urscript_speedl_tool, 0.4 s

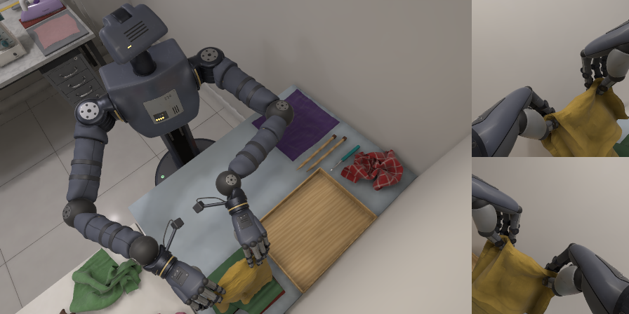R -112 809 36, 58 76 -30, 61 -65 -45, 4, tips 15 38 125, 22 56 127, 5 57 127, -13 47 122, -28 49 109. L -18 807 113, 19 76 -62, -34 64 69, 0, tips 15 -38 124, 22 -53 126, 3 -53 127, -13 -47 122, -27 -49 109. Base. Camera 1835, -7 88 48, 100 8 0

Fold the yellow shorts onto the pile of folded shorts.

speedl(in_tool([-0.070, 0.086, 0.074, -0.13, -0.08, -0.07]), a=5) # right
rq_move(255) # right
set_thumb([0.000, 0.000, 0.000]) # right
set_index([0.000, 0.000, 0.000]) # right
set_middle([0.000, 0.000, 0.000]) # right
set_ring([0.000, 0.000, 0.000]) # right
set_little([0.000, 0.000, 0.000]) # right
speedl(in_tool([-0.006, -0.096, 0.089, 0.16, -0.08, 0.06]), a=5) # left
rq_move(255) # left
set_thumb([0.000, 0.000, 0.000]) # left
set_index([0.000, 0.000, 0.000]) # left
set_middle([0.000, 0.000, 0.000]) # left
set_ring([0.000, 0.000, 0.000]) # left
set_little([0.000, 0.000, 0.000]) # left
set_base([0.000, 0.000, 0.000])
